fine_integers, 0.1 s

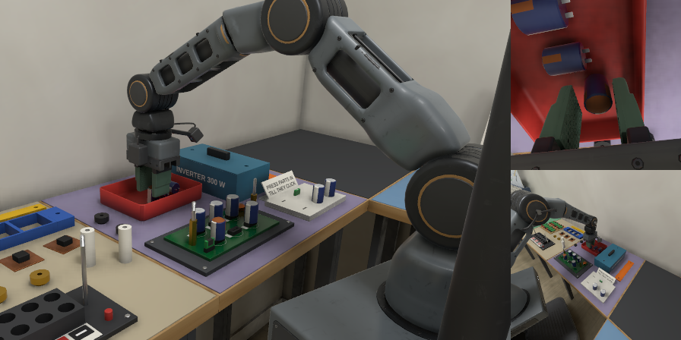R 587 173 44, 1 0 -100, -95 -30 -1, 33. Base. Camera -208 537 378, 75 -58 -32, -59 -80 7
58718,17302,4440,-25354,18516,-146,3326,0,0,0

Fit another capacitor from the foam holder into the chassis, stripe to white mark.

58713,17305,4450,-25355,18517,-144,3326,-1,0,1
